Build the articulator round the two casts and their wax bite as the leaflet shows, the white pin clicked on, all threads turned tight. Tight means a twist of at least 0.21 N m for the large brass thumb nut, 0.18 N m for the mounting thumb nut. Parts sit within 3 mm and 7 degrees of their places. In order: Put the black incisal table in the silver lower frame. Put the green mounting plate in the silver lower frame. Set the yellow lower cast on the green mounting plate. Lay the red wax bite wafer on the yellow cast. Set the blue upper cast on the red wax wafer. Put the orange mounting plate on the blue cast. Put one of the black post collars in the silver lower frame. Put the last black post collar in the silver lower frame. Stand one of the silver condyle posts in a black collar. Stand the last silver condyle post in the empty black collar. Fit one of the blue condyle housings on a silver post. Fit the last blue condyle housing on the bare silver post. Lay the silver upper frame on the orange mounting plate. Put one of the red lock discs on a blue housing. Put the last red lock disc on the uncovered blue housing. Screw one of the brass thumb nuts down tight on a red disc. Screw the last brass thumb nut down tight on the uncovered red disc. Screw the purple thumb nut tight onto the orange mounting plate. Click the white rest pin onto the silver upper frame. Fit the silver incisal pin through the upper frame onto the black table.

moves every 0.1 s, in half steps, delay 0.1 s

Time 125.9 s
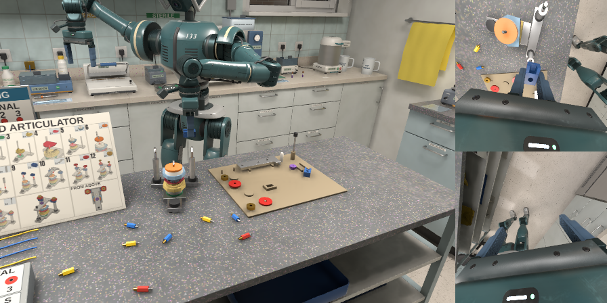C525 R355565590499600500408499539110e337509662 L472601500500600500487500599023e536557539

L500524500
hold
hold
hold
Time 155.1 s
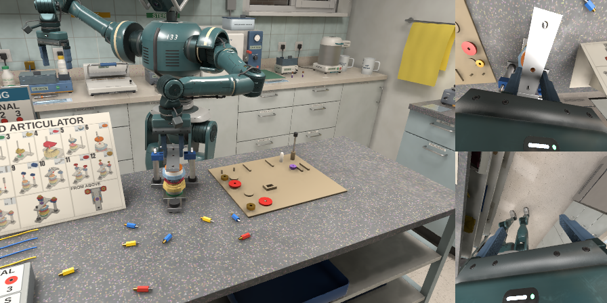C525 R338565576499600500408500539110e320509648 L460612483500600501401500487037e521563527

L500510500
L500510500
L500510500
L500508502
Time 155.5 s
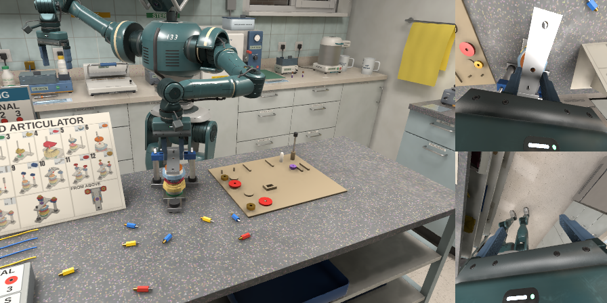C525 R338565576499600500408499539110e320509648 L460614483500600501401500487037e521564527

L500508502
L500510500
L500510500
L500510500
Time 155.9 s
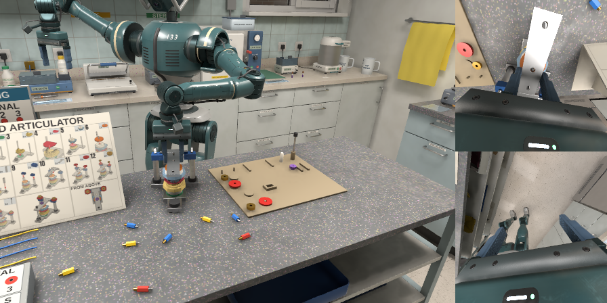C525 R338565576499600500408499539110e320509648 L460616483500600501401500487037e521565527

L500510500
L500510500
L500506500
hold
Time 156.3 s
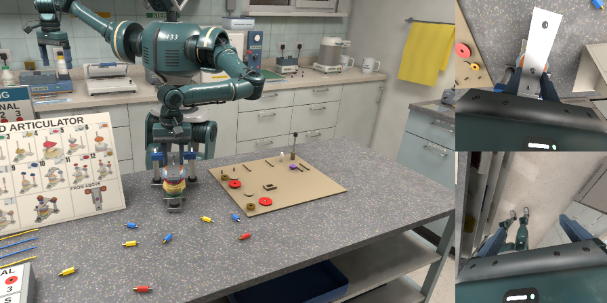C525 R338565576499600500408499539110e320509648 L460618483500600501401500487037e521566527

hold
hold
L500502502500500500510
hold
hold
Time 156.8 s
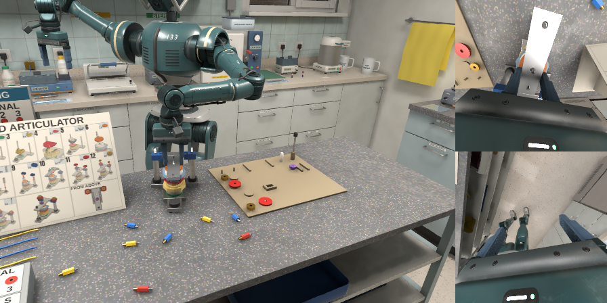C525 R338565576499600500408500539110e320509648 L460619483499600501401499487038e521566527

hold
hold
hold
L500470498
L504440499
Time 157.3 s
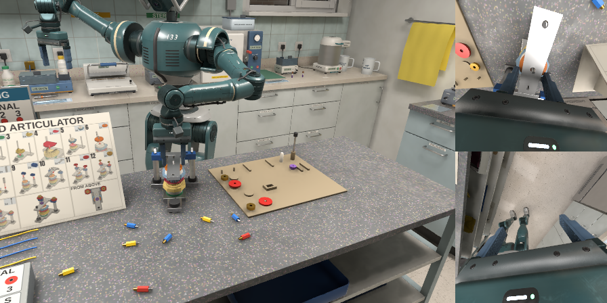C525 R338565576499600500408500539110e320509648 L460619483499600501401499487047e521566527

L517436497500502500500
L533454495500502500512
L558480489500504500500
L583506487500508500500
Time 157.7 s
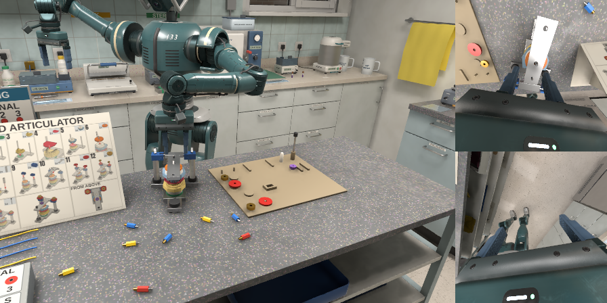C525 R337565576499600500408500539110e320509648 L463607483499600501401499488051e524561528

L605524486500510500500
L618532484500510500500
L624534483500510498500
L622534483500510498500
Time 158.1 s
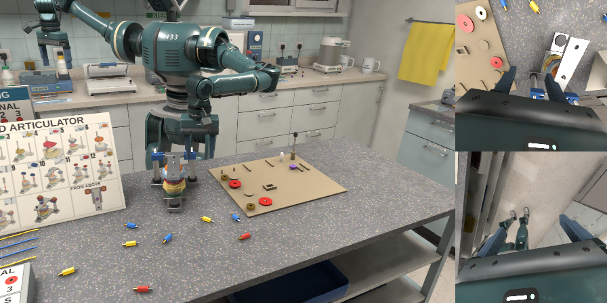C525 R338565576499600500408500539110e320509648 L484611479499600501400499494059e536561534

L622534483500510500500
L622532483500510500500
L620532482498510500500
L614532483498510500500
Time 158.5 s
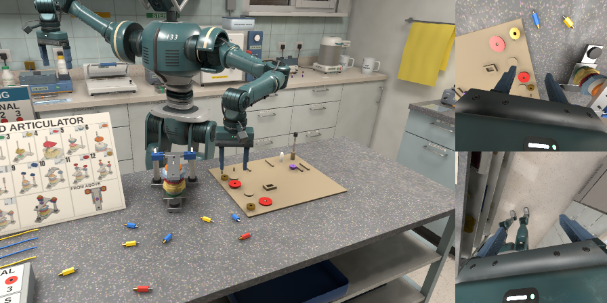C525 R338565576499600500408500539110e320509648 L510618475500600501400500502059e545560542

L597538487500508498500
L574546491500506498500
L545558495
L525564498498502500500
